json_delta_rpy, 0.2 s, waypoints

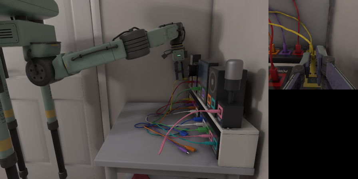R 778 321 165, 12 0 -99, -2 100 0, 9. Base. Camera 659 -620 350, -14 96 -26, 99 13 -4

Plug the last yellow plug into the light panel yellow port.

{"arm": {"position": {"x": 5.1, "y": -0.3, "z": -1.0}, "rotation": {"roll": 0.1, "pitch": -0.5, "yaw": 1.0}, "grip": 0.00}, "base": {"forward": 0.1, "left": 0.0, "turn_left": 0.0}}
